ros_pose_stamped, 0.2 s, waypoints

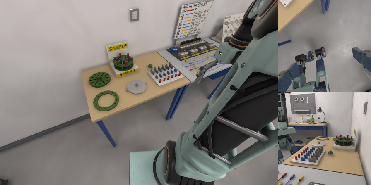R 354 -249 1098, 0 0 -100, 0 -100 0, 138. Base. Camera -3 130 1462, 65 -4 -76, -6 -100 0
pose: {position: {x: 0.3536, y: -0.2488, z: 1.0981}, orientation: {x: -1.000, y: 0.000, z: 0.000, w: 0.000}}
gripper: {position: 0.1380}
base: {forward: 0.0000, left: 0.0000, turn_left: 0.000}

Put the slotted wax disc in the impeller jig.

pose: {position: {x: 0.3537, y: -0.2489, z: 1.0983}, orientation: {x: -1.000, y: 0.000, z: 0.000, w: 0.000}}
base: {forward: 0.0096, left: -0.0027, turn_left: 0.021}
